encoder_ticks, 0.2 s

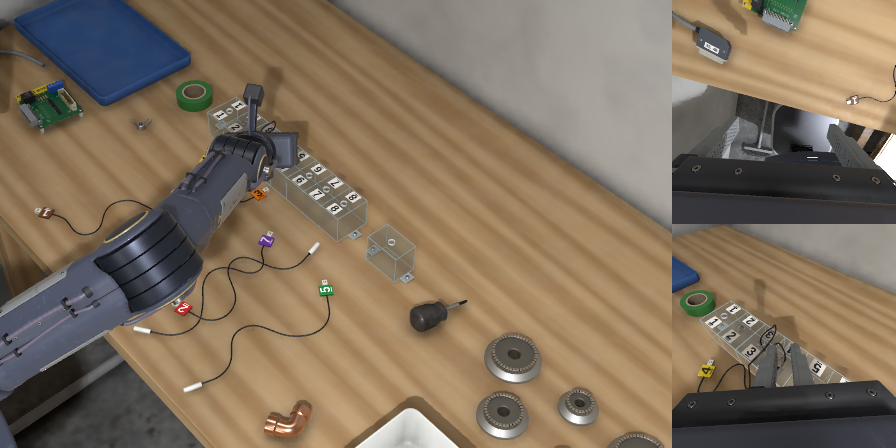R joints 27 45 37 83 -47 11 -13, 710 -193 69, 76 35 -55, 49 -86 14, 16. L joints -28 12 -13 97 -17 77 20, 410 180 150, 0 0 -100, 0 -100 0, 110. Torso joints 371. Camera -227 -1017 1191, 55 41 -72, 61 -79 2
2360,2562,2465,2990,1518,2177,1898,16,1733,2183,1905,3155,1852,2925,2276,110,371

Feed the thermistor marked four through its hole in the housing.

2358,2532,2494,2973,1540,2317,1875,16,1733,2183,1905,3156,1852,2925,2276,110,371
